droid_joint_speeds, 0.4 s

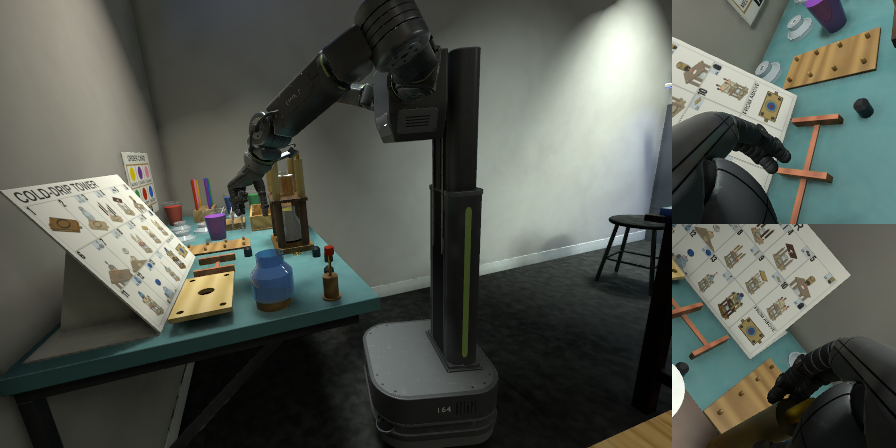R joints 111 28 -117 112 64 -47 70, 509 -10 1011, 0 1 -100, 87 49 1, 27, tips 13 20 104, 21 59 105, 6 60 105, -9 36 48, -18 35 43. L joints 101 71 -126 108 77 -28 13, 503 300 905, 0 0 -100, -87 50 0, 65, tips 13 0 105, 20 -78 105, 5 -78 105, -8 -34 55, -18 -33 50. Torso joints 742. Base. Camera 315 1023 1032, -1 -97 -24, -100 3 -7

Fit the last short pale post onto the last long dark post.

[0.02, 0.00, 0.01, 0.00, 0.04, -0.01, -0.02, 0.59, -0.003, 0.002, 0.000, -0.003, 0.002, 0.000, 0.000, 0.000, 0.000, 0.003, -0.005, 0.011, -0.001, -0.001, 0.006, 0.00, 0.00, 0.00, 0.00, 0.00, 0.00, 0.00, 0.19, 0.000, 0.000, 0.000, 0.000, 0.000, 0.000, 0.000, 0.000, 0.000, 0.000, 0.000, 0.000, 0.000, 0.000, 0.000, 0.000, 0.000, 0.000, 0.000]
